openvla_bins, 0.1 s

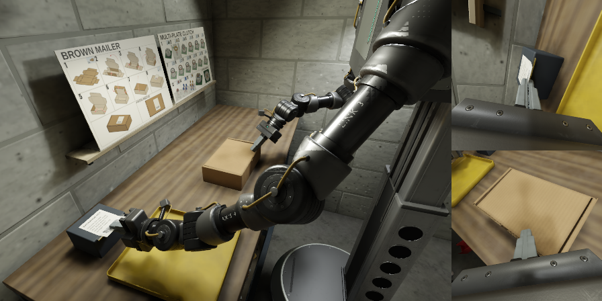R 121 -9 1003, -64 76 14, -39 -47 79, 0. L -312 216 661, -89 6 46, 27 87 41, 0. Base. Camera 604, -3 -85 -52

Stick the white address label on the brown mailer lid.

128 128 128 128 128 128 0 128 128 128 128 128 128 0 128 128 128
